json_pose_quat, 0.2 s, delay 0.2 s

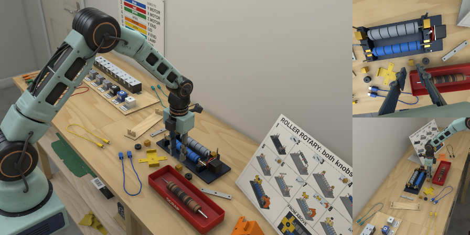R 555 -13 86, 1 0 -100, 13 -99 0, 34. Base. Camera -72 -739 888, 54 63 -56, 77 -64 2
{"arm": {"position": [0.555, -0.013, 0.086], "rotation": [0.001, -0.998, -0.064, -0.005], "gripper": 0.034}, "base": [0.000, 0.000, 0.000]}

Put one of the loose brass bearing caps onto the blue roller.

{"arm": {"position": [0.552, -0.014, 0.067], "rotation": [0.000, -1.000, -0.010, 0.000]}}
